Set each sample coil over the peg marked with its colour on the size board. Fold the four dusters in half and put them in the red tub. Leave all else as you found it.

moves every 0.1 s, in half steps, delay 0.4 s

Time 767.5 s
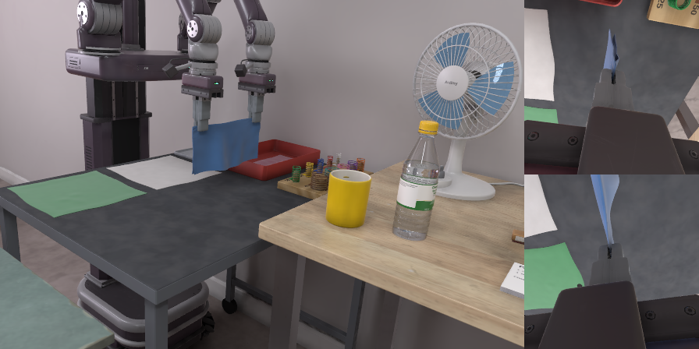C517 R467556521500600501578500437002e430448553 L499556560500600501577500436002e472457610

R504496507 L502498508
R507496514 L507496514
R511494521 L513494521
R516492528 L516492528
R520492535 L518492536
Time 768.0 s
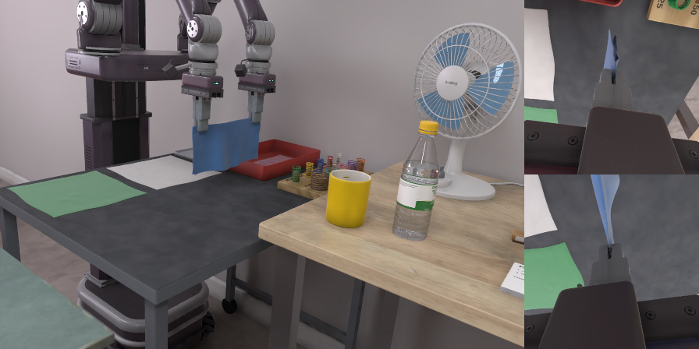C517 R467556522500600501578500437002e430448553 L499556560500600501577500436002e472457610

R524494539 L523494542
R530494546 L529496548500498500500
R533494553 L533496553
R538496562 L537496560
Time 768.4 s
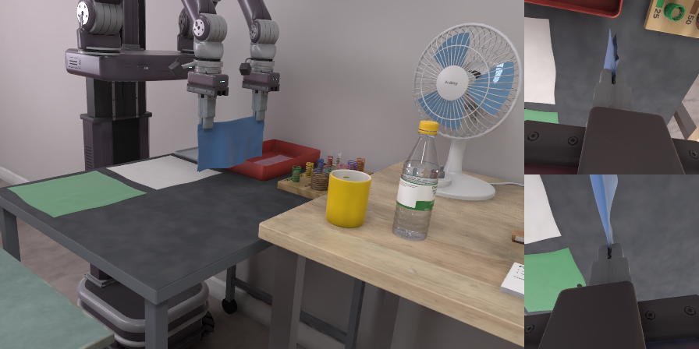C517 R470555526500600500578500437002e431447556 L502555565500600500577500436002e473455612

R541498564 L541498567
R543498568 L541498569
R541498569500498500500 L541498567
R541498567 L541498569
